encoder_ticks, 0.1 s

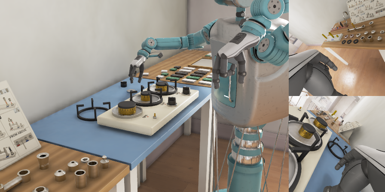R joints -16 69 24 109 99 -51 -37, 442 -409 96, 16 14 -98, 78 59 21, 30, tips 15 16 124, 15 78 126, 7 43 74. L joints 35 139 -27 115 122 -43 17, 389 489 343, 0 0 -100, -97 -24 0, 48, tips 15 -3 124, 15 -90 126, 6 -43 74. Torso joints 263. Base. Camera 858 1334 628, -24 -91 -33, -96 26 -2
1862,2828,2321,3283,3171,1464,1622,30,15,16,124,15,78,126,7,43,74,2442,3631,1743,3356,3440,1553,2244,48,15,-3,124,15,-90,126,6,-43,74,263,0,0,2048

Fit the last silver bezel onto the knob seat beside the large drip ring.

1782,2825,2367,3307,2958,1517,1898,30,15,16,124,15,78,125,7,43,74,2441,3632,1743,3356,3440,1553,2244,49,15,-3,124,15,-90,126,6,-44,74,263,0,0,2048
